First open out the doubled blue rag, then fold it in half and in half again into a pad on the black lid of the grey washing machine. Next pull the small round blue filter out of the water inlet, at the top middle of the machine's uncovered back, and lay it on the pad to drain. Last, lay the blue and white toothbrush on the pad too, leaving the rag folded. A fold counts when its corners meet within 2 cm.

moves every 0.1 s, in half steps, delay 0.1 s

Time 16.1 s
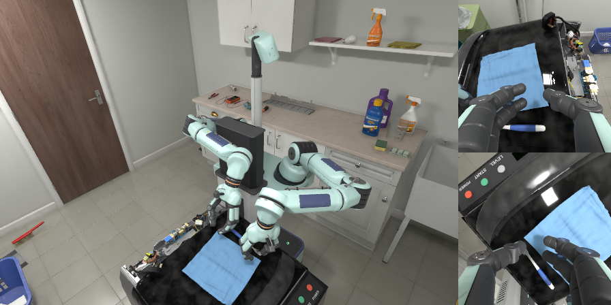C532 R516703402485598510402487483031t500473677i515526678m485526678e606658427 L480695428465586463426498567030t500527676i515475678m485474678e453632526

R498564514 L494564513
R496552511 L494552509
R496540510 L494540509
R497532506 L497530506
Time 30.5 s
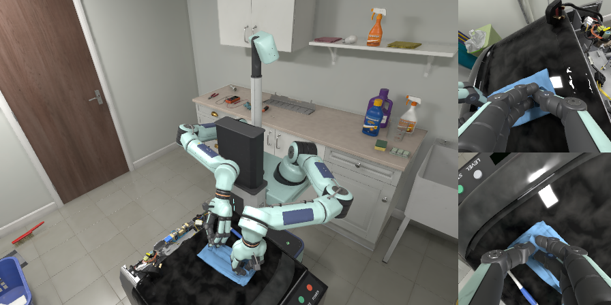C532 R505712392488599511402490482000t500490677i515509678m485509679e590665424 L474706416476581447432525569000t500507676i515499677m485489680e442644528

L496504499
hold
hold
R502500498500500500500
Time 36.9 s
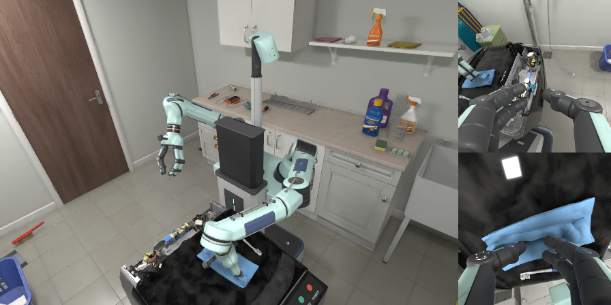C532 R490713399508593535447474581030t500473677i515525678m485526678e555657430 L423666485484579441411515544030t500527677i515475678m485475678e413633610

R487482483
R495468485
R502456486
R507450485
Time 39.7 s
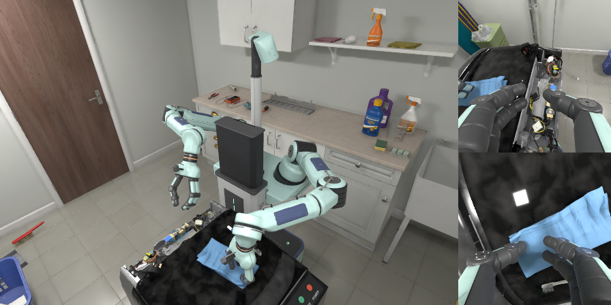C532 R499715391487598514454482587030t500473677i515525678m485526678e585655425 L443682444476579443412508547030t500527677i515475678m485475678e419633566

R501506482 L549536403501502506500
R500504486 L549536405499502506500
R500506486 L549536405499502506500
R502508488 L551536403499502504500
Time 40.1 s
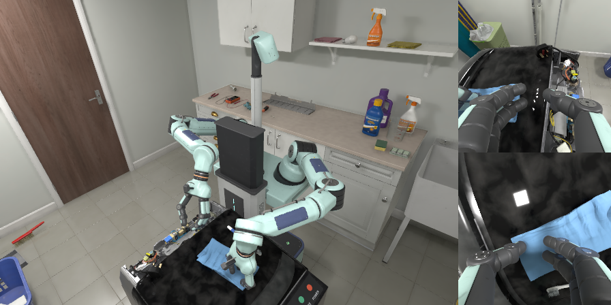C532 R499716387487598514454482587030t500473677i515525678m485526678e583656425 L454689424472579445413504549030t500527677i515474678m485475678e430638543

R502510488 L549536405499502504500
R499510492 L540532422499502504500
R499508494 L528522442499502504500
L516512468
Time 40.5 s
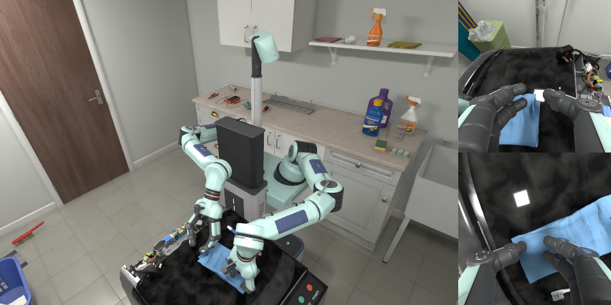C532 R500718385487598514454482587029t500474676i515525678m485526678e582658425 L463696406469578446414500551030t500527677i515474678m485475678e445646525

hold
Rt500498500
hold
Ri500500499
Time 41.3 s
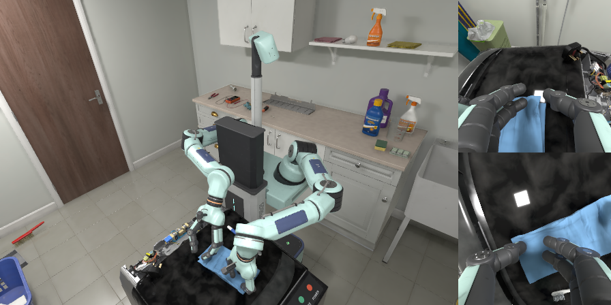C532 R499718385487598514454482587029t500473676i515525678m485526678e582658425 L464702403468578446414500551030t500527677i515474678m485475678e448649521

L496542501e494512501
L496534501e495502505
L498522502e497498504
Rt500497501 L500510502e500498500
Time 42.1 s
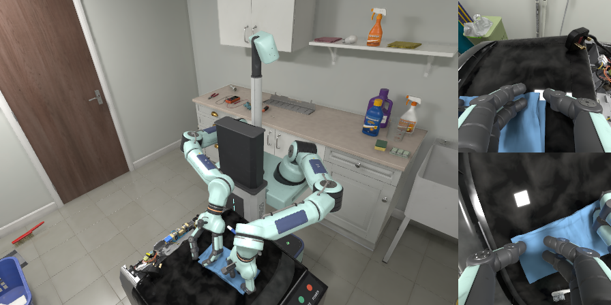C532 R499718385487598514454482587030t500473677i515526678m485526678e582658425 L463711403468578446414500551030t500527677i515474678m485475678e447652521

L500502498498502500500t500495500i500505500m500505500
L504502499496504497500
L504502499497506495500t500495500i500505500m500505500
L504502499497508495500t500495500i500505500m500505500
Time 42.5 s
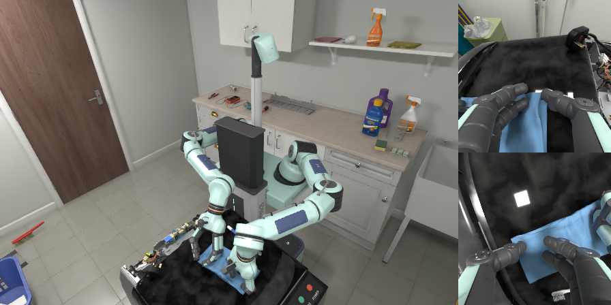C532 R500718385487598514454482587030t500473677i515526678m485526678e582658425 L464711403469577445415503552022t500523677i515479678m485478678e447652521

Ri500500501 L505502497497510493500t500495500i500505500m500505500
L505502497497510493500t500495500i500505500m500505500
L504502499497510493500t500495500i500505500m500504500
L506500499495512491500t500495500i500505500m500504500
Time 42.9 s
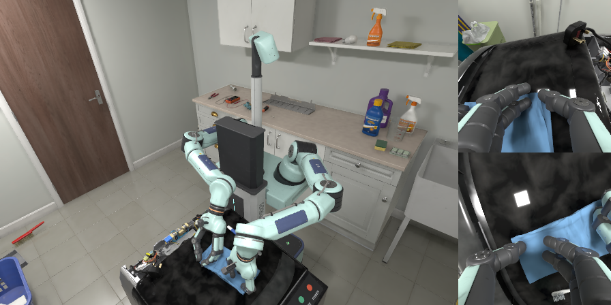C532 R499718385487598514454482587030t500473677i515525678m485526678e582658425 L465711403468578445419508558010t500517677i515484678m485484678e448652521

Ri500501500m500500501 L507498497493514491500t500495500i500505500m500504500
L507498497493514491500t500495500i500505500m500504500
L504498499497508493500t500495500i500505500m500504500
L502498498t500495500i500505500m500505500
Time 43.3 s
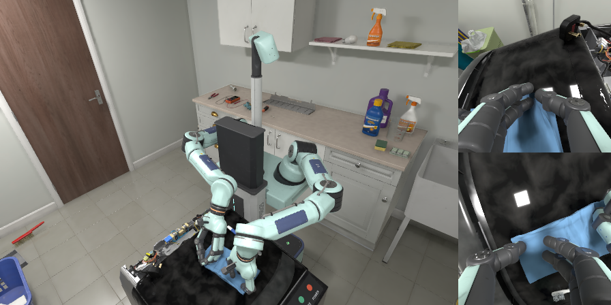C532 R500718385487598514454482587030t500473677i515525678m485525679e582658425 L466711403468577445426515565000t500511677i515490678m485488678e449652520

Lt500495500i500506500m500505500
Lt500495500i500506500m500505500
Rm500501500 Lm500506499
Li500503499m500507499
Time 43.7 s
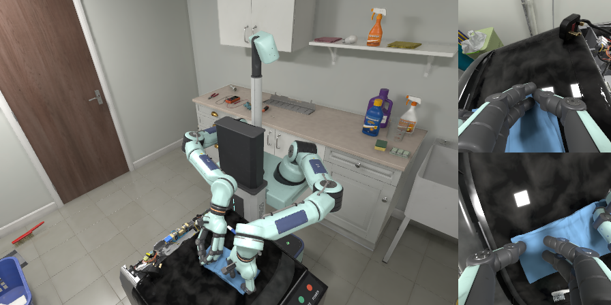C532 R499718385487598514454482587030t500473677i515525678m485525679e582658425 L467711402469578445426516565000t500508678i515495679m485490679e449652520

Ri500501500m500501499 L500494502t500489495i500508496m500509496
L501486504t500481490i500515493m500515493
L501480504t500474485i500520490m500521489
L503476507
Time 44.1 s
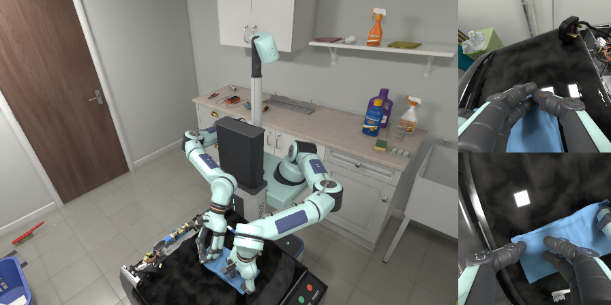C532 R499718385487598514454482587030t500473677i515526678m485526678e582658425 L467709403469578445426516565000t500505677i515496678m485493679e449651520

L502480511m500516492
L500488514500502500500
L497500518
L497506520500500500500
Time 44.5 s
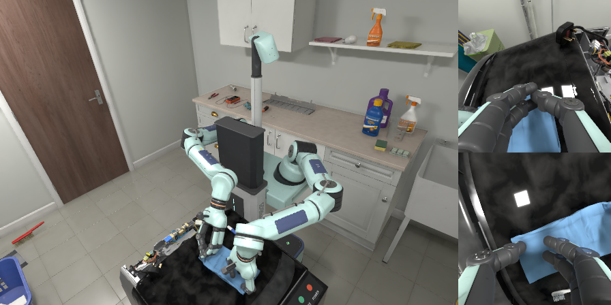C532 R499718385487598514454482587030t500473677i515526678m485526678e582658425 L467706405468578445426516566000t500503676i515496678m485498676e448648522

Rm500500501 L497508518
L498506512
L499504506
Rt500498501
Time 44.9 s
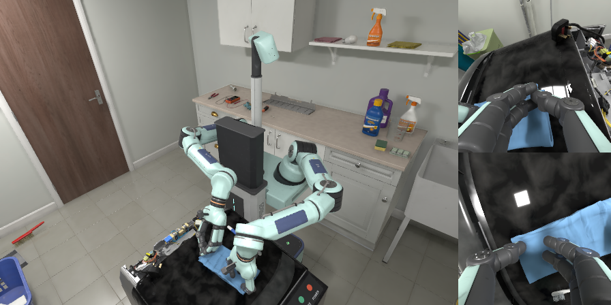C532 R499718385487598514454482587030t500473677i515526678m485526678e582658425 L466707409468578445426516565000t500503676i515496678m485498676e445647524

L500500500t500505501i500497500m500496502
Lm500495502
Lt500505500
Li500498500m500495501
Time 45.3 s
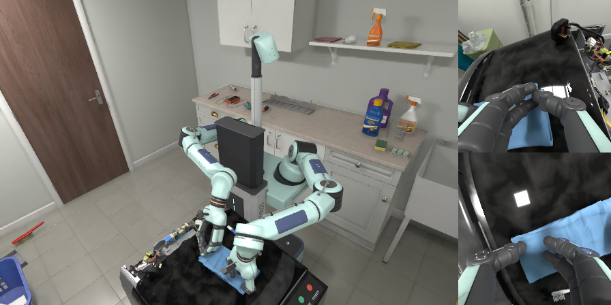C532 R500718385487598514454482587030t500473677i515526678m485526678e582658425 L466707409468578445426516565000t500506676i515494678m485497677e445647524

Ri500501500 Li500499500
Lt500501500i500500499m500496501
Lt500497498i500504498m500502499
Lt500494497i500505498m500504498
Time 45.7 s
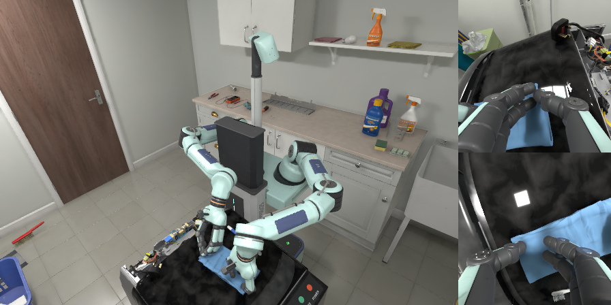C532 R500718385487598514454482587030t500473677i515526678m485526678e582658425 L466707409468578445426516565000t500509676i515493678m485493678e445647524

L498500498502496502500t500502499i500497499m500497499
L497500493503494505500t500514501i500486501m500486501
L498500489503490507500t500518502i500482501m500486501
Rm500500499 L498502487505488509500t500517501i500484501m500484501
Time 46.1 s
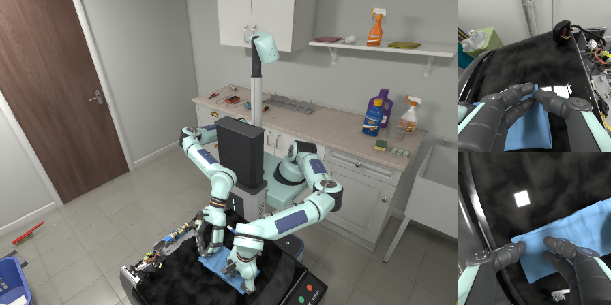C532 R499718385487598514454482587030t500473677i515526678m485526678e582658425 L466707408468578446424513563005t500515676i515487677m485487678e446647524

L496502489505488509500
L496500489505488509500t500504500
L498500489505488509500i500498500m500498500
L498504489505488509500
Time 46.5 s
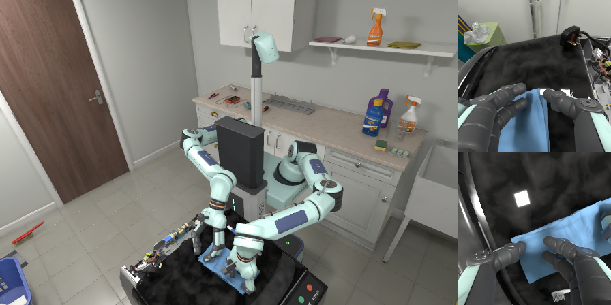C532 R499718385487598514454482587030t500473677i515526678m485525677e582658425 L466707405468578445418506556030t500528676i515475678m485475678e447649522

Rt500498500m500500501 L497508491503490507500t500499500
L497510495503494505500
Rm500500501 L496514497502496502500
L498516500
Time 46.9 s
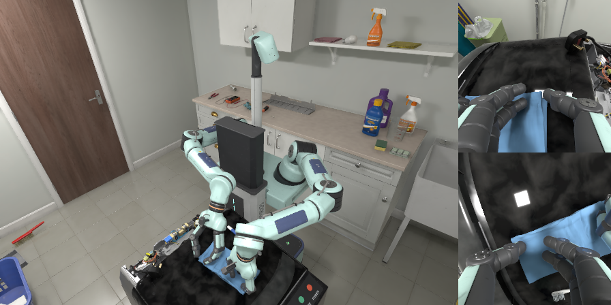C532 R499718385487598514454482587030t500473676i515526678m485525678e582658425 L465709404468578446414501551030t500527676i515474678m485474678e448650521

L496514501
L498510502
Rt500498501m500501500
hold
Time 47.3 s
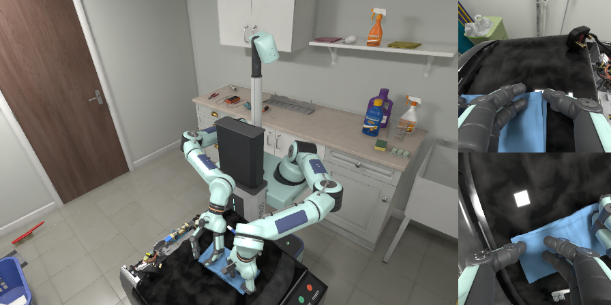C532 R500718385487598514454482587030t500473676i515526678m485525678e582658425 L465711404469577445414501551030t500527676i515474678m485475678e447652521

hold
L502504498500502500500t500498500i500502500m500502500
L504504499498506498500t500496500i500505500m500505500
Ri500500501 L504504499499506496500t500496500
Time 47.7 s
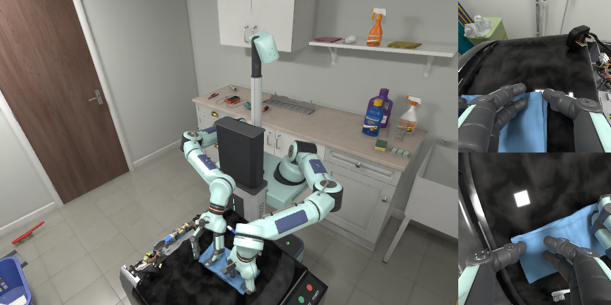C532 R499718385487598514454482587030t500473677i515526678m485525678e582658425 L465711404468577445414502552028t500526676i515475678m485476678e447652521

L504504499497508495500t500496500i500505500m500504500
L504504499497508493500t500496500i500505500m500504500
L506504499497510493500t500496500i500505500m500504500
L507504497497512493500t500496500i500505500m500504500
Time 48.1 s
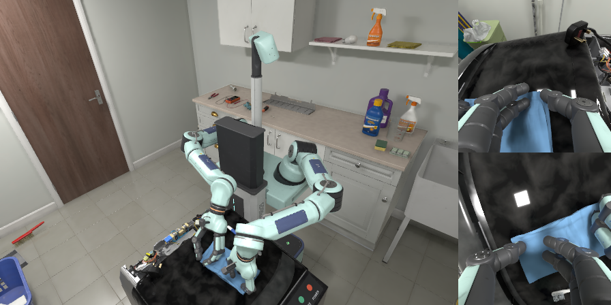C532 R500718385487598514454482587030t500473677i515525679m485526678e582658425 L466711404469578445418507556017t500521676i515481678m485481678e448652521

Ri500501500 L507502497495512491500t500496500i500505500m500504500
L507500497494514489500t500496500i500505500m500504501
Rt500499501 L506500499493514491500t500496500i500505500m500503501
L504498499497508495500t500496500i500505500m500504500
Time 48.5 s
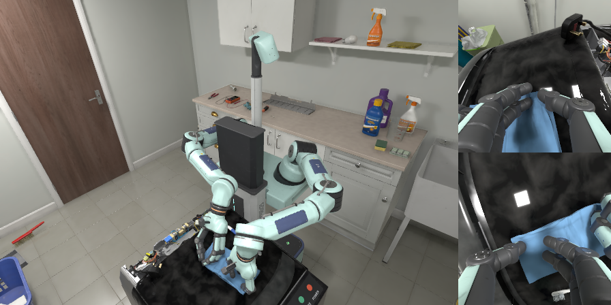C532 R499718385487598514454482587030t500473677i515525678m485526678e582658425 L467712403469578445424514564007t500516676i515487678m485485678e448652520

Ri500501500 L502498498t500496500i500505500m500505500
Lt500496500i500505500m500506500
Lt500496500i500505500
Lt500495500i500505500m500507499
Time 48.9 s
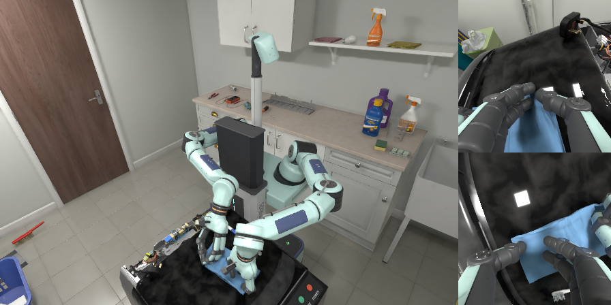C532 R500718385487598514454482587030t500473677i515526678m485526678e582658425 L468711403468577445426516565000t500512677i515493678m485489679e449652520

Rt500498500 L500500500t500495500m500508499
L500496500t500494500m500503499
L502490502t500493497i500505498m500507497
L501482504t500484492i500511494m500515493
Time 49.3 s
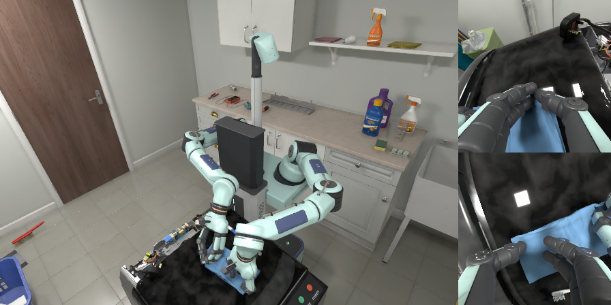C532 R500718385487598514454482587030t500473676i515526678m485526678e582658425 L468711403468577445426516565000t500510678i515496679m485489680e449651520

Ri500501499 L503478507t500477487i500517491m500523490
L503482509t500476487i500518491m500524489
L502490511
L500500514i500516492
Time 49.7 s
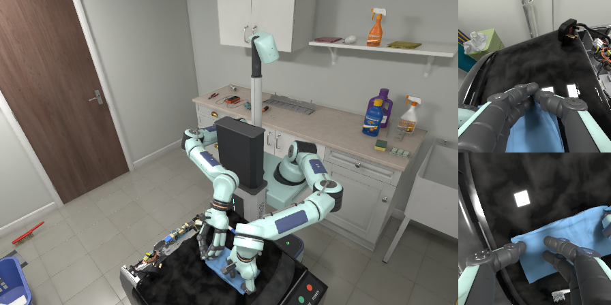C532 R500718385487598514454482587030t500473676i515526677m485526678e582658425 L468707405468577445426516565000t500508677i515499677m485491679e449649521

Ri500500501 L497506516
L498506514
Rt500498501 L498504510
L499502506
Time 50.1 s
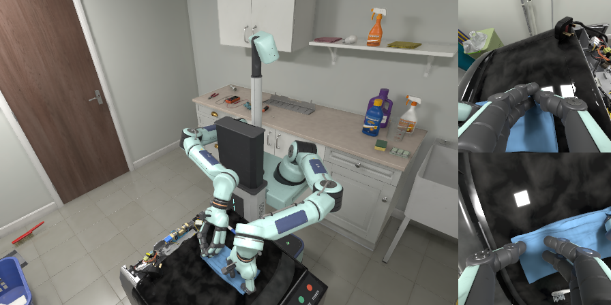C532 R499718385487598514454482587030t500473676i515526678m485526678e582658425 L468708408468577445426516565000t500508677i515499677m485491679e447648523

hold
hold
Ri500499500 L496506499500502498500i500515492m500522490
L494512499499502496500t500487492i500506495m500513493
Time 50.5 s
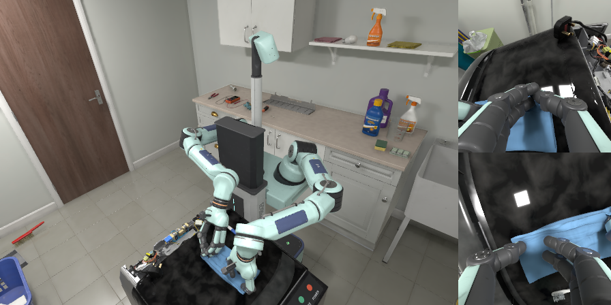C532 R499718385487598514454482587030t500473677i515526678m485526678e582658425 L468708408468577445426516565000t500508676i515499677m485491679e446648523

L494512501t500505498i500488500m500497497
L495506503500498500500t500518500i500476502m500485499
L498504502503492505500i500479502m500484499
L496504501505488507500t500517501i500485501m500486500
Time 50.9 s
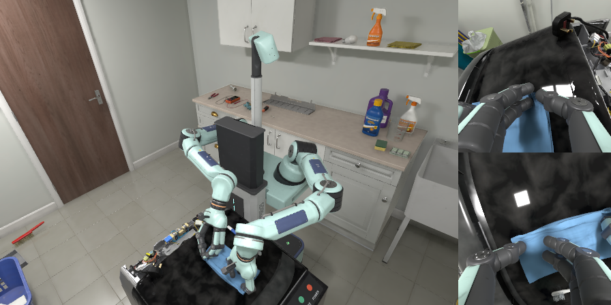C532 R499718385487598514454482587030t500473677i515525678m485526678e582658425 L467710408469578445426517565011t500518676i515485678m485483678e445649524

L496502501505486509500t500506501m500494500
L496500501505486509500t500502500i500497500m500499500
L494500501505488509500
L494500501505490507500
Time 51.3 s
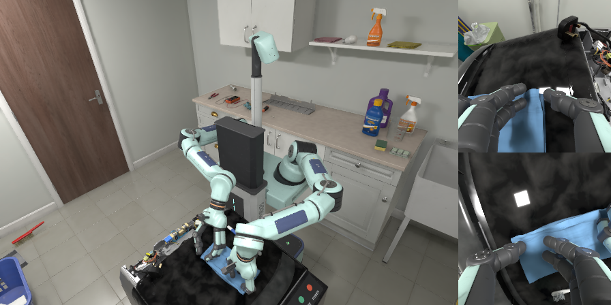C532 R499718385487598514454482587030t500473677i515525678m485526678e582658425 L466710408470578445419510558031t500528677i515475678m485474678e444650524

L494500501503492507500
L495496503503492507500
L501484504
L509468506502496502500
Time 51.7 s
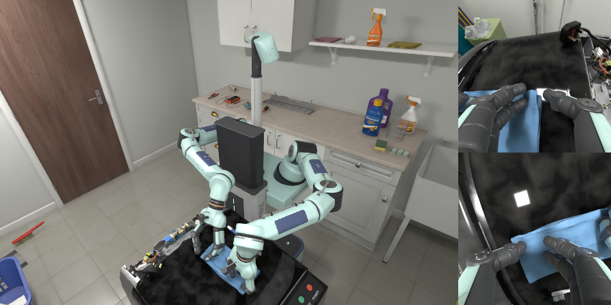C532 R499718385487598514454482587030t500473677i515525678m485526678e582658425 L465710409469578445415504553030t500527676i515475678m485474678e443650525

L515460507
L515462509502498502500
L515462509
L513462506502498500500
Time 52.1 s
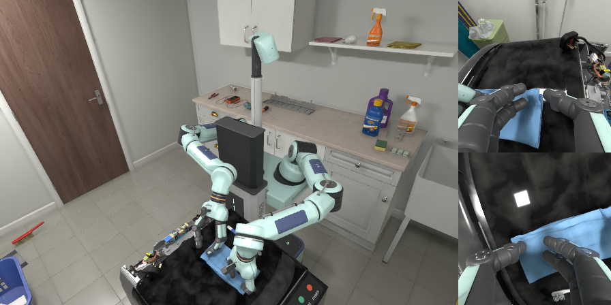C532 R499718385487598514454482587030t500473677i515525678m485526678e582658425 L468702411469578445414503551030t500527676i515475678m485474678e444645526

L508476503
hold
hold
R502494500 L488492520
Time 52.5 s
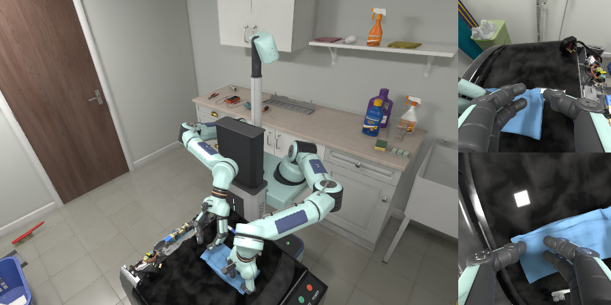C532 R499718385487598514454482587030t500473677i515525678m485526678e582658425 L469698411470578445414502551030t500527676i515475678m485474678e445642526

R504482499500498500500 L474482544498498498500
R506470499502492500500t500499500 L455468573
R510462500504486501500 L442460591499498496500
R518464499506478499500t500501499 L438456599499498494500
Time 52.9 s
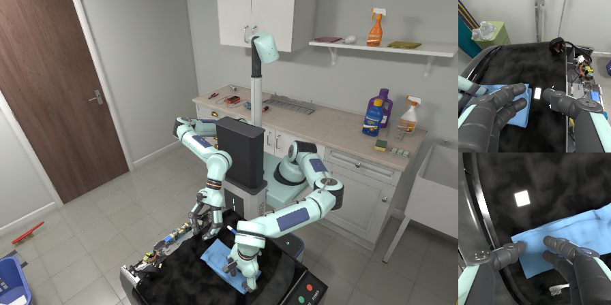C532 R500714385486598514450481585032t500471677i515525678m485526678e582656425 L463693422471578444413504550030t500527676i515475678m485474678e438638534

R522470500508472499500 L438458601499498494500
R524474500510468502500t500501500 L436458601501496496500
R524476500510466502500 L436458601501496496500
R520480501508472499500 L438456601501498494500
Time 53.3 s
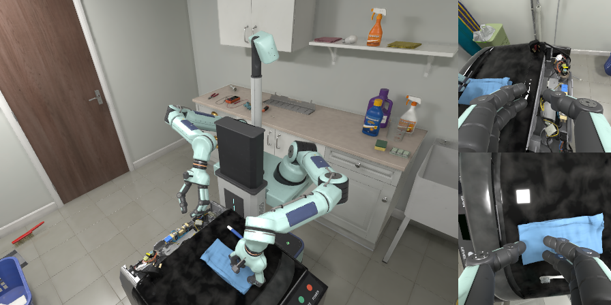C532 R505707384483597517434476571031t500473677i515525678m485526678e586651426 L449684443475578442412508548030t500527676i515475678m485474678e425631558

R514486502506480499500 L438456601501498494500
R508492501502490500500 L436458599501498494500
L439460597499498494500
R500500500500500500500 L439460595499498496500
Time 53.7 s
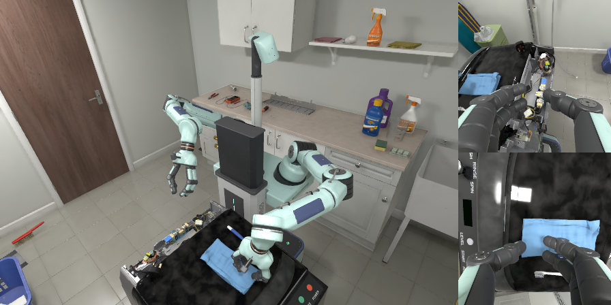C532 R508705385481597517426474562030t500473677i515525678m485526678e590648427 L437675464479578441412511546030t500527676i515475678m485474678e418626584

L439460593501498496500e491508610
L448464580501498496500
R500500500 L461474562501498496500
L478484535
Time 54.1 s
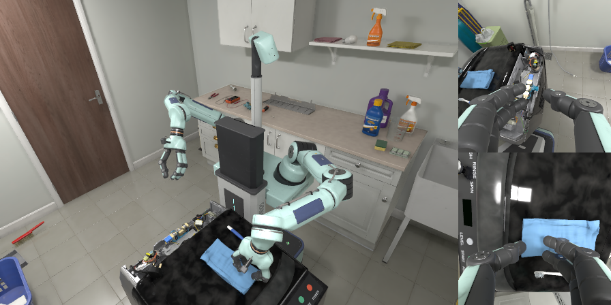C532 R508705385481597518426474562030t500473677i515525678m485526678e590648427 L425667482483578440412514544030t500527676i515475678m485474678e416627607

L492494513
hold
hold
hold
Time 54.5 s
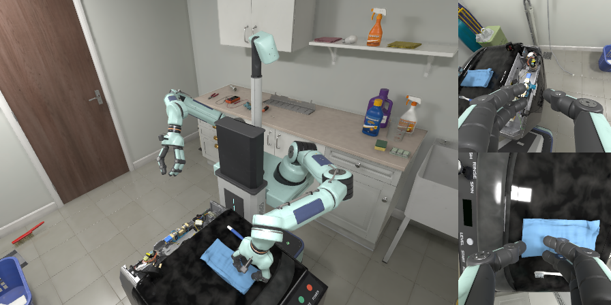C532 R508705385481597518426474562030t500473677i515525678m485526678e590648427 L424666485483579440411515544030t500527676i515475678m485474678e416628612

R498528502
R498554502500498500500
R498560502
R498548502
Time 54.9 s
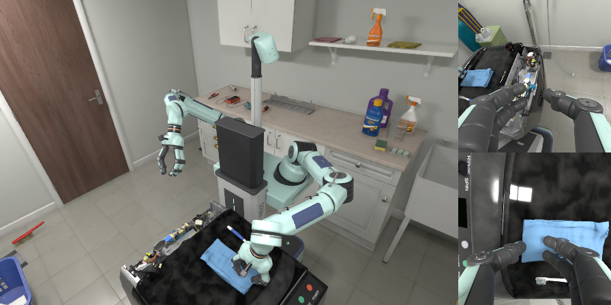C532 R507712385481597518425474561030t500473677i515525678m485526678e591651427 L423666485483579441412514544030t500527676i515475678m485474678e416628612

R497536504
R497528504
R500516502
hold
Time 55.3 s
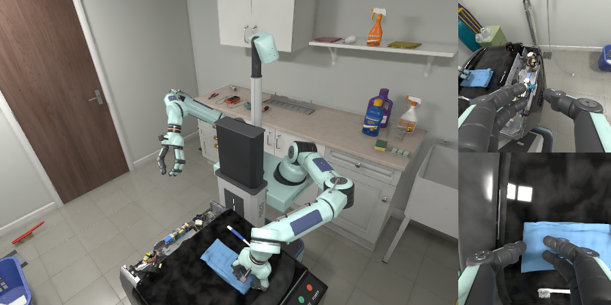C532 R507719385481597518425474561030t500473676i515525678m485526678e592656425 L423666485483579441412514544030t500527676i515475678m485474678e416628612

Rm500499500
hold
hold
R498502502t500503500i500497500m500497500
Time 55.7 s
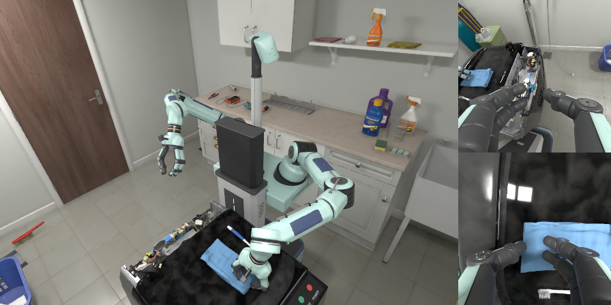C532 R507719386481597517425474561029t500474676i515525678m485526678e592656425 L423666485483579441412515544030t500527676i515475678m485474678e416628612

R495502503t500504500i500495500m500495500
R495502505t500504500m500495500
R495500505t500504500i500495500m500495500
R495500503t500504500i500495500m500495500
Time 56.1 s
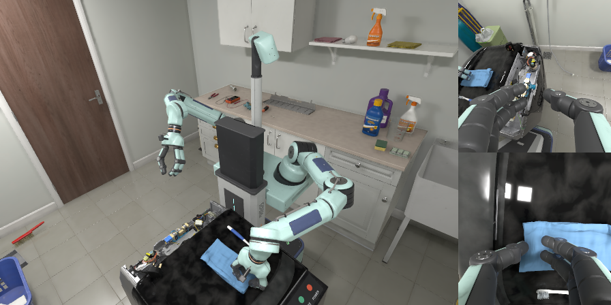C532 R506719386480597517425474561021t500478676i515521678m485521678e592656425 L423666485483579441412515544030t500527676i515475678m485474678e416628612

R495500503t500504500i500495500m500495500
R495500505t500504501i500495500m500495500
R495500505t500504501i500495500m500495500
R495500505t500504500i500495500m500495500
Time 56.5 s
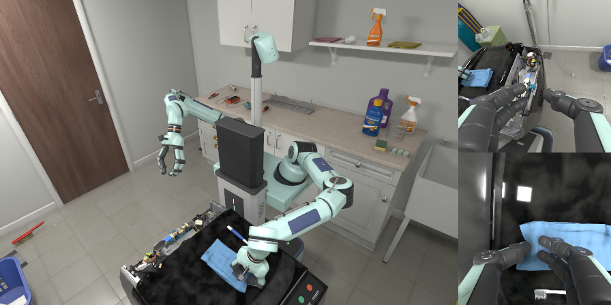C532 R505719387480596518425474561010t500483677i515515678m485516678e591655425 L423666485483579441412514544030t500527676i515475678m485474678e416628612

R495500505t500505500i500495500m500495500
Rt500506500i500495500m500495500
Ri500495500m500495500
Rt500501499i500494500m500494500
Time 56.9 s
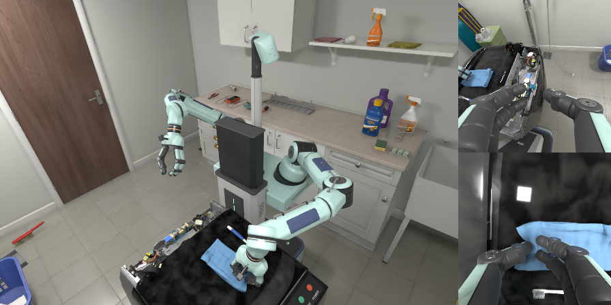C532 R504718388480597517425474561004t500485678i515512679m485512679e591655425 L423666485483579441412514544030t500527676i515475678m485474678e416628612

Ri500493499m500496499
Ri500492499m500498499
R500500502t500508497i500495497m500494497
R495484505496500497500t500517493i500489494m500487494
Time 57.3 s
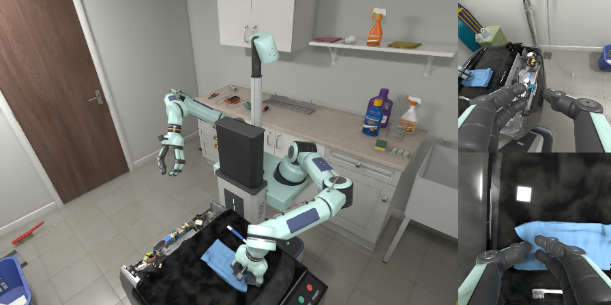C532 R504718388480596518425474561004t500483678i515508679m485511679e591655425 L423666485483579441412515544030t500527676i515475678m485474678e416628612

R488466508495500495500t500525488i500483491m500481491
R484454511493500493500t500525488i500482491m500480491
R486452512493500491500
R486452512495500493500
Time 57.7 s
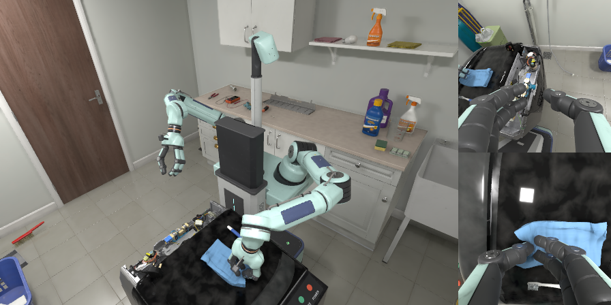C532 R502711389484598514424479562000t500488676i515507678m485508678e589650427 L423666485483579441412515544030t500527676i515475678m485474678e416628612

R488458510495500493500
R493474507
R495490503498500498500
hold
